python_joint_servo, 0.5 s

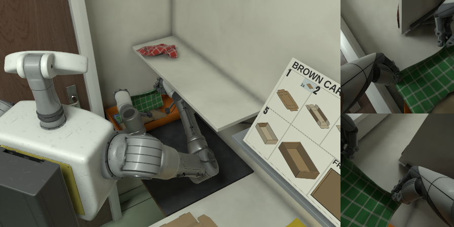R joints 37 23 -27 86 95 -23 -53, 771 -2 176, 48 67 -56, 33 45 83, 0, tips 17 40 136, 25 55 136, 6 53 136, -11 51 132. L joints 24 1 -43 93 -67 -98 74, 620 113 166, 53 48 -70, -52 -47 -72, 0, tips 19 -54 133, 25 -69 135, 7 -68 135, -11 -64 132. Torso joints 737. Base. Camera -462 -523 1108, 72 27 -64, 34 -94 -1
right.servo_j([0.653, 0.406, -0.473, 1.493, 1.650, -0.405, -0.921])
right.gripper.move(0.000)
right.move_thumb(0.017, 0.040, 0.136)
right.move_index(0.025, 0.055, 0.136)
right.move_middle(0.006, 0.053, 0.136)
right.move_ring(-0.011, 0.051, 0.132)
left.servo_j([0.419, 0.020, -0.757, 1.616, -1.162, -1.703, 1.290])
left.gripper.move(0.000)
left.move_thumb(0.019, -0.054, 0.133)
left.move_index(0.025, -0.069, 0.135)
left.move_middle(0.007, -0.068, 0.135)
left.move_ring(-0.011, -0.064, 0.132)
torso.move(0.737)
base.move(0.000, 0.000, 0.000)

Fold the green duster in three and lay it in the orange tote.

right.servo_j([0.728, 0.423, -0.598, 1.441, 1.492, -0.363, -0.715])
right.move_thumb(0.019, 0.059, 0.129)
right.move_index(0.022, 0.044, 0.132)
right.move_middle(0.006, 0.047, 0.133)
left.servo_j([0.413, 0.031, -0.721, 1.607, -1.096, -1.678, 1.297])
left.move_thumb(0.019, -0.057, 0.132)
left.move_index(0.024, -0.066, 0.134)
